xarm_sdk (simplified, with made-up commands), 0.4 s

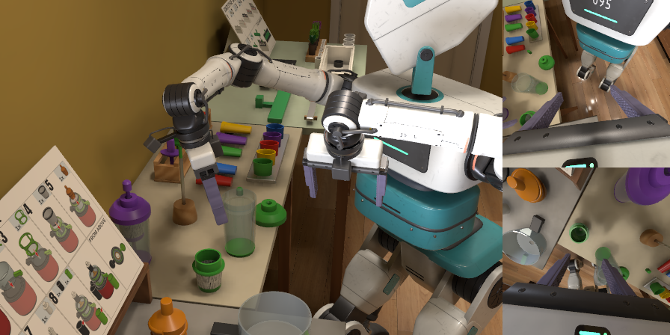R 524 -133 940, -21 8 -97, -38 -92 0, 78. L 353 73 1009, -38 -28 -88, -61 79 1, 118. Base. Camera 1132 820 1663, -52 -70 -49, -80 60 -1
right.set_servo_cartesian([524.1, -133.0, 940.4, 180.0, 12.9, -22.5])
right.set_gripper_position(517)
left.set_servo_cartesian([353.0, 73.4, 1009.3, 179.5, -28.4, -142.2])
left.set_gripper_position(784)
base.move(0.0, 0.0, 0.0)

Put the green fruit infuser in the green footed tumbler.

right.set_servo_cartesian([560.9, -113.1, 891.0, 179.8, 0.3, -8.1])
left.set_servo_cartesian([381.2, -3.4, 956.7, 180.1, -49.0, -116.0])
base.move(-0.2, 0.0, 0.0)
